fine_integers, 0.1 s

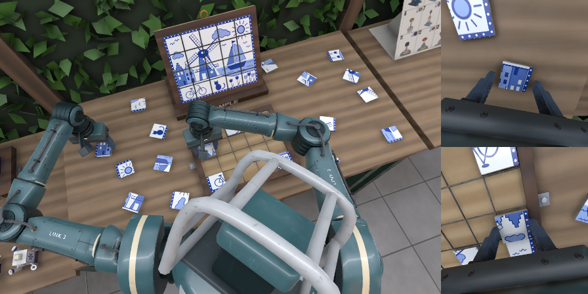R 398 126 37, 0 0 -100, -35 94 0, 54. L 399 491 28, 1 0 -100, -12 99 0, 69. Base. Camera 4 25 864, 43 6 -90, 5 -100 -4
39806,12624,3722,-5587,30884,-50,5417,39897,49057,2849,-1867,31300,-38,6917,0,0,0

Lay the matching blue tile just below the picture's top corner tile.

39804,12625,3122,-5617,30863,-60,4631,39897,49053,2049,-1944,31291,17,6917,0,-1,0
